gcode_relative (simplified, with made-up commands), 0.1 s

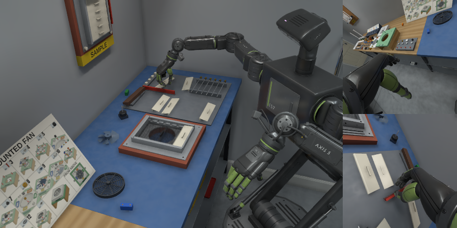R 298 -668 888, -15 2 -99, 98 -14 -15, 13, tips 15 33 124, 24 61 125, 6 61 125, -10 40 66, -21 39 59. L 440 250 1034, 0 0 -100, -100 0 0, 96, tips 15 12 123, 21 -106 124, 4 -106 125, -13 -107 122, -28 -104 102. Base. Camera 885 783 1744, -32 -76 -56, -91 41 -3

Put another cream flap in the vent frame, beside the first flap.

T1 G91 G1 X-4.7 Y-18.6 Z-0.2 A0.4 B0.7 C-6.7 S14.0
